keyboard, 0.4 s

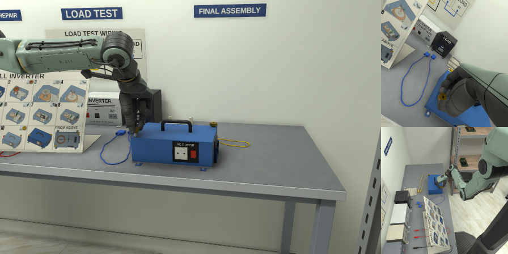R -173 261 835, 0 100 -1, 18 1 98, 17, tips 19 35 148, 30 71 149, 8 73 150, -13 51 68. Base. Camera 381, 0 30 95, 100 0 0

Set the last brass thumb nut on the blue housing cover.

> f10 x15
